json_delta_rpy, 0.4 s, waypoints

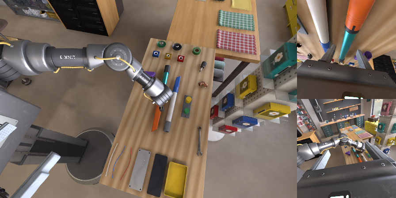R 398 72 1445, 20 96 -19, 98 -20 4, 110. L 586 509 919, -2 53 -85, -100 -4 0, 64. Camera 624 105 1697, -13 39 -91, 97 26 -2

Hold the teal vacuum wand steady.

{"right": {"position": {"x": 0.2, "y": 0.7, "z": -0.1}}, "left": {"position": {"x": -1.5, "y": 13.4, "z": -49.7}, "rotation": {"roll": 0.0, "pitch": 0.1, "yaw": 0.1}}}
